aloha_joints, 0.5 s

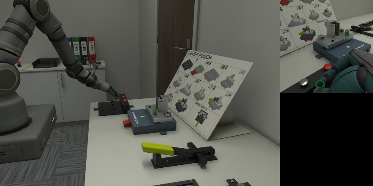R joints -51 31 5 118 94 -55 22, 433 267 74, 62 34 -71, 48 -88 0, 4, tips 12 26 105, 13 49 106, 5 37 58. Torso joints 502. Base. Camera 365 -678 385, 18 93 -31, 98 -20 -1
[-0.892, 0.549, 0.087, 2.064, 1.648, -0.958, 0.380, 0.05, 0.012, 0.026, 0.105, 0.013, 0.049, 0.106, 0.005, 0.037, 0.058, 0.502, 0.000, 0.000, 0.000]

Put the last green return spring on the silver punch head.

[-0.689, 0.483, -0.026, 2.027, 1.660, -0.847, 0.234, 0.00, 0.013, 0.036, 0.102, 0.014, 0.039, 0.103, 0.005, 0.037, 0.054, 0.502, 0.000, 0.000, 0.000]
